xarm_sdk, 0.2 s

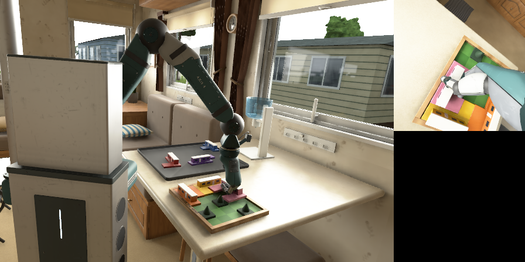R 150 -415 38, 54 25 -80, -72 -35 -60, 0, tips 60 46 114, 21 42 117, 5 43 114. Base. Camera -710 -370 449, 97 8 -25, 10 -99 7
arm.set_servo_cartesian([149.6, -414.8, 38.1, -143.1, -0.4, -64.5])
arm.set_gripper_position(0)
arm.move_thumb(60.4, 46.4, 113.5)
arm.move_index(21.1, 42.0, 116.7)
arm.move_middle(5.3, 43.0, 114.0)
base.move(0.0, 0.0, 0.0)

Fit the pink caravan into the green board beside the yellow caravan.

arm.set_servo_cartesian([149.9, -415.5, 34.4, -143.2, -0.5, -64.7])
arm.move_thumb(55.7, 50.6, 113.6)
arm.move_index(20.8, 41.1, 116.1)
base.move(0.2, 0.0, 0.0)
